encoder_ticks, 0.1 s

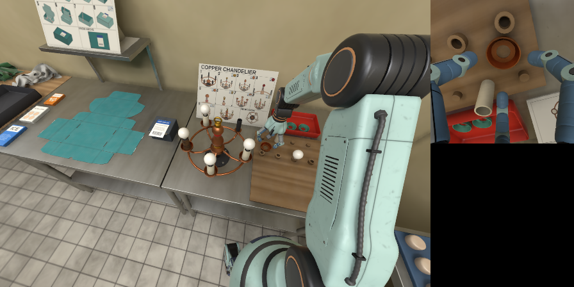R joints 11 34 100 1 41 -33, 495 -97 928, -1 -1 -100, 93 37 -1, 71, tips 0 -43 146, 38 22 147, -37 22 146. Torso joints 304. Base. Head -4 54. Camera 43 205 1547, 59 -4 -81, -7 -100 0
2170,2434,3185,2059,2514,1669,71,0,-43,146,38,22,147,-37,22,146,304,0,0,2048,2002,2663

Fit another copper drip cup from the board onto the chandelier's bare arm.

2169,2442,3188,2060,2503,1670,71,0,-43,146,38,22,147,-37,22,146,304,0,0,2048,2003,2663
